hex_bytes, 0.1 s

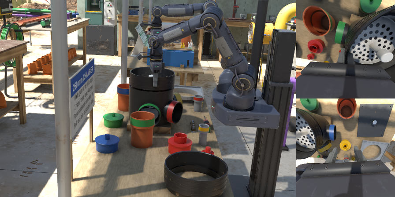R 58 360 2160, 0 100 0, -12 0 99, 54. L 57 480 1779, 1 100 1, -11 0 99, 6. Base. Camera 1420, 1 30 95, 100 -4 0

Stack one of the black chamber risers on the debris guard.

80080080080080080082A7FE7FA82F800800800FE2800800800
